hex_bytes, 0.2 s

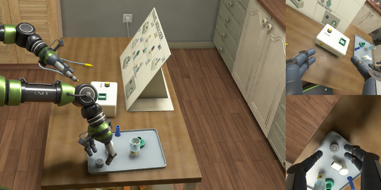R -91 927 892, -1 100 1, -79 -1 61, 55, tips 0 -37 146, 12 35 147, -12 35 147. L -238 828 1233, 70 71 0, 34 -33 -88, 90, tips 0 54 146, 12 -53 146, -12 -53 146. Base. Camera 980, 4 59 80, 100 -6 0

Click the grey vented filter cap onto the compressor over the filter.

8047FF82F8008008009BA8008438008007BD8008007B6801800800800800800800498800800800800800800800800800800800800
